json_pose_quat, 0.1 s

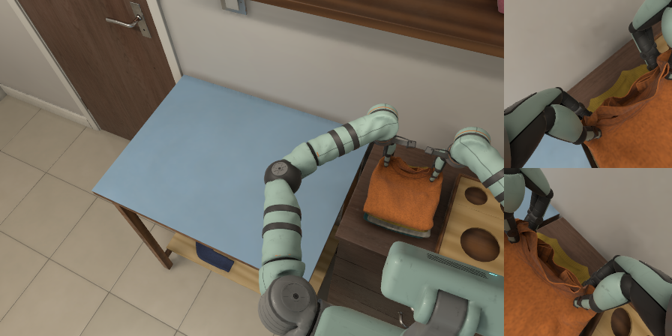R 632 1 112, -35 14 -93, 94 3 -35, 2, tips 12 28 106, 18 42 106, 1 42 106. L 637 127 112, -35 -14 -92, -94 4 35, 2, tips 12 -30 105, 18 -44 106, 2 -44 106. Base. Camera -90 137 1125, 47 29 -83, 39 -91 -10
{"right": {"position": [0.632, 0.001, 0.112], "rotation": [0.177, -0.692, -0.696, 0.073], "gripper": 0.002, "thumb": [0.012, 0.028, 0.106], "index": [0.018, 0.042, 0.106], "middle": [0.001, 0.042, 0.106]}, "left": {"position": [0.637, 0.127, 0.112], "rotation": [0.179, 0.690, -0.698, -0.075], "gripper": 0.002, "thumb": [0.012, -0.030, 0.105], "index": [0.018, -0.044, 0.106], "middle": [0.002, -0.044, 0.106]}, "base": [0.000, 0.000, 0.000]}

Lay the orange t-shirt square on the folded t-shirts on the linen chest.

{"right": {"position": [0.636, 0.001, 0.101], "rotation": [0.182, -0.691, -0.695, 0.076], "gripper": 0.000, "thumb": [0.015, 0.054, 0.096], "index": [0.017, 0.028, 0.099], "middle": [0.004, 0.034, 0.102]}, "left": {"position": [0.641, 0.128, 0.101], "rotation": [0.183, 0.689, -0.697, -0.080], "gripper": 0.000, "thumb": [0.015, -0.054, 0.096], "index": [0.016, -0.027, 0.098], "middle": [0.004, -0.036, 0.102]}}
